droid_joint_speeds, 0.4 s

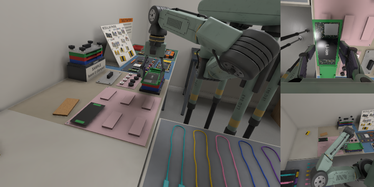R joints -54 109 58 136 -126 -97 41, 476 -103 123, 0 1 -100, 75 -66 0, 71. Torso joints 605. Base. Camera 866 466 381, -45 -76 -46, -88 47 9

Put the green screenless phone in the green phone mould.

[0.77, 0.09, -0.04, 0.05, -0.08, 0.09, -0.78, 0.46, 0.001, 0.000, 0.000, 0.000]
